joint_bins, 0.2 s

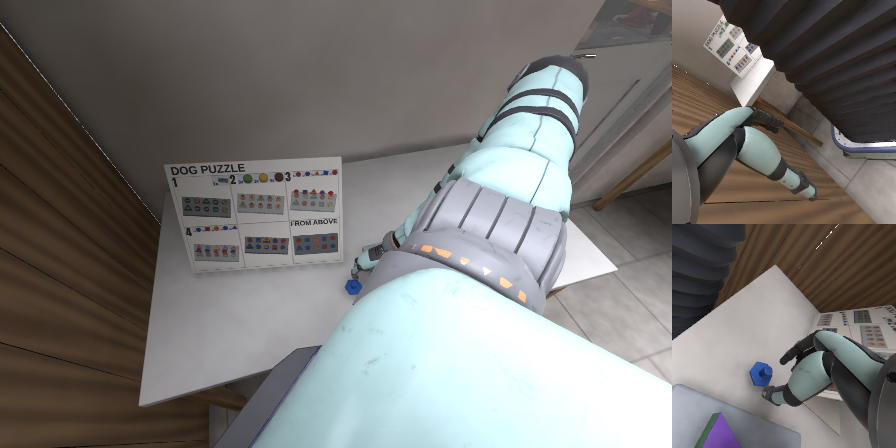R joints -3 97 -72 123 97 19 -55, 154 -372 844, 0 0 -100, 78 63 0, 24, tips 13 14 104, 13 64 105, 6 37 62. L joints -56 59 -10 121 92 -26 -67, 67 330 815, 0 0 -100, -62 79 0, 81, tips 13 10 103, 18 -89 104, 3 -90 105. Torso joints 353. Base. Head -55 52. Camera 48 -61 1475, 33 -50 -80, -82 -57 3

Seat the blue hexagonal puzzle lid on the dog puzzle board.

140 113 130 117 134 104 123 76 128 128 128 128 128 128 128 128 128 128 128 128 128 129 128 127 255 128 128 128 128 128 128 128 128 128 128 128 128 128 128 128
